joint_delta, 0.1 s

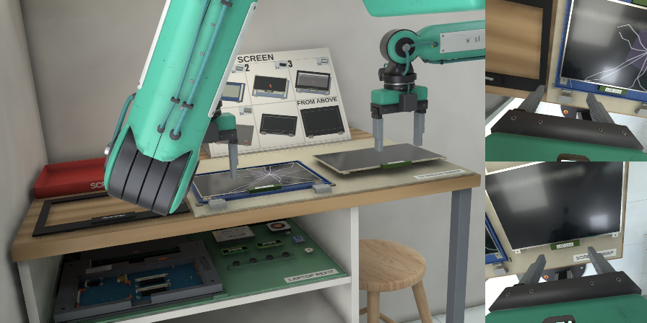R joints 38 44 -70 116 -131 88 -107, 430 -188 74, 1 -1 -100, -13 -99 1, 85. L joints 11 24 -24 107 27 -106 22, 477 235 61, 0 0 -100, -12 -99 0, 85. Torso joints 784. Base. Camera -428 508 342, 90 -34 -26, -37 -93 -7

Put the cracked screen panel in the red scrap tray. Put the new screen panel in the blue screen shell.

L514454459497467485535500 B500500500
